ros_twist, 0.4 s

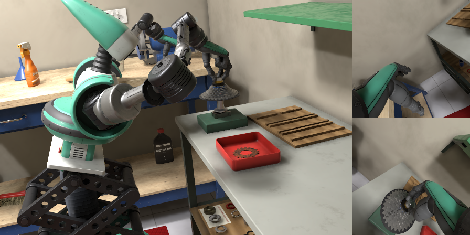R 508 -103 997, 2 0 -100, 99 15 2, 13, tips 6 34 123, 25 58 124, 5 65 126, -10 42 56, -22 41 52. L 452 299 984, 0 -1 -100, -100 0 0, 96, tips 15 12 123, 21 -106 124, 4 -106 125, -13 -107 122, -28 -104 102. Base. Camera 108 -1364 1315, 18 93 -32, 97 -22 -12

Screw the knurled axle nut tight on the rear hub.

right_twist: {linear: {x: -0.001, y: 0.000, z: 0.000}, angular: {x: 0.00, y: 0.00, z: -1.20}}
right_gripper: {position: 0.000}
right_thumb: {thumb_x: -0.002, thumb_y: -0.017, thumb_z: 0.013}
right_index: {index_x: 0.003, index_y: 0.005, index_z: 0.005}
right_middle: {middle_x: 0.001, middle_y: 0.014, middle_z: 0.008}
right_ring: {ring_x: -0.002, ring_y: 0.004, ring_z: -0.001}
right_little: {little_x: -0.001, little_y: 0.003, little_z: -0.003}
left_twist: {linear: {x: 0.000, y: 0.000, z: 0.000}, angular: {x: 0.00, y: 0.00, z: 0.00}}
left_gripper: {position: 0.096}
left_thumb: {thumb_x: 0.000, thumb_y: 0.000, thumb_z: 0.000}
left_index: {index_x: 0.000, index_y: 0.000, index_z: 0.000}
left_middle: {middle_x: 0.000, middle_y: 0.000, middle_z: 0.000}
left_ring: {ring_x: 0.000, ring_y: 0.000, ring_z: 0.000}
left_little: {little_x: 0.000, little_y: 0.000, little_z: 0.000}
cmd_vel: {linear: {x: 0.000, y: 0.000}, angular: {z: 0.000}}
